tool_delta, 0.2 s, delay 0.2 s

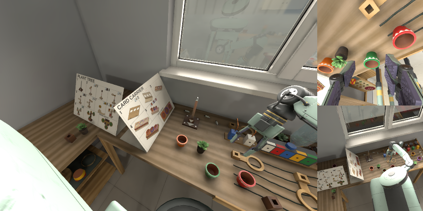R 352 430 251, -46 87 -20, 41 0 -91, 54. Base. Camera 573, 0 64 77, 100 0 0

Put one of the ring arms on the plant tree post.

R563515510535492557500
